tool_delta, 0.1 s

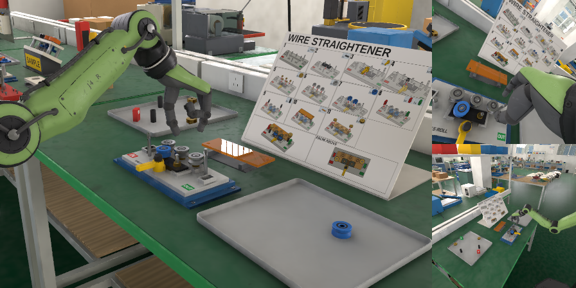R -52 304 900, 1 100 0, 89 0 46, 22, tips 15 20 124, 15 72 125, 7 43 74, -10 40 66. Base. Camera 423, 0 35 94, 100 -1 0

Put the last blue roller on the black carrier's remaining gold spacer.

R451523501500499516501t500500500i500500500m500501500r500500500
